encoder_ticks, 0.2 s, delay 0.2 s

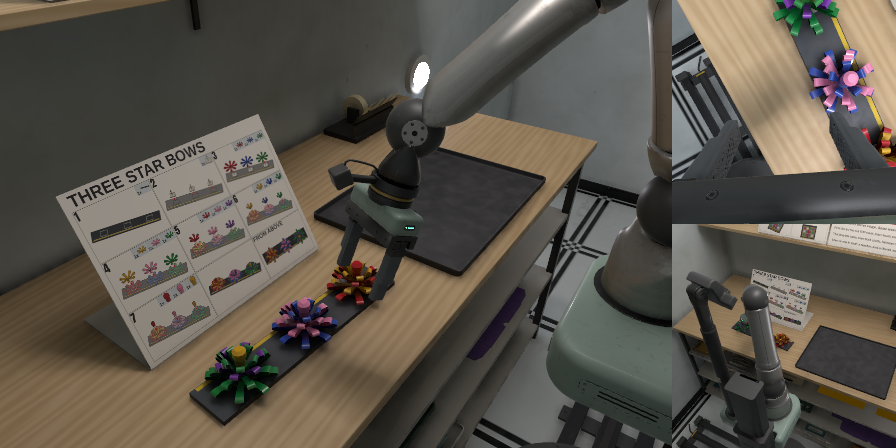R joints -44 14 -4 120 19 29 139, 386 335 974, 14 31 -94, 91 -42 0, 80. Torso joints 495. Camera 50 863 1455, 49 -68 -53, -81 -59 0
1547,2202,2000,3416,2266,2382,3633,80,495

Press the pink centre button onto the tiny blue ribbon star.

done
